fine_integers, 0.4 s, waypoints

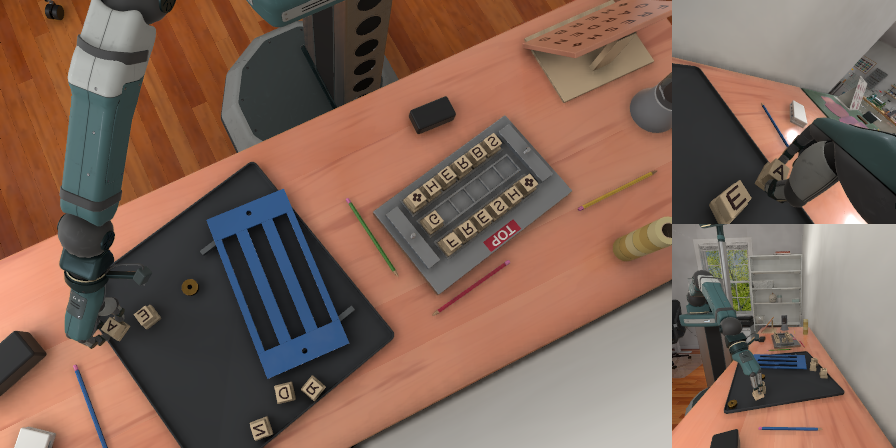R 612 527 812, -4 14 -99, 85 53 4, 14, tips 15 25 124, 15 64 125, 6 43 73. Base. Camera 284 768 1849, -10 -22 -97, -90 44 0
61174,52667,81247,-14638,-26616,-1571,1410,1514,2461,12402,1510,6399,12515,625,4342,7334,0,0,0

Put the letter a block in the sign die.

60745,52063,81774,-14634,-26611,-1542,1241,1518,2581,12438,1510,6358,12443,621,4333,7223,7,0,-1
